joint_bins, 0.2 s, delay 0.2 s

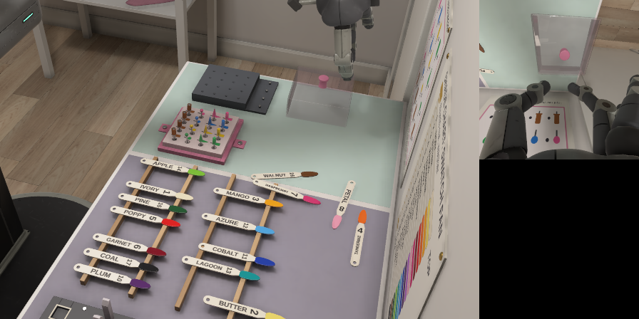R joints -23 52 -5 67 -12 56 -88, 772 244 125, 22 4 -97, -2 100 3, 33, tips 0 -29 176, 30 124 157, 0 27 178, -30 125 157. Torso joints 758. Base. Camera 799 -741 739, -18 71 -68, 96 26 3

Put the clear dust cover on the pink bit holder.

128 127 128 130 129 126 129 55 128 128 128 128 128 128 128 128 128 128 128 128 128 128 128 128
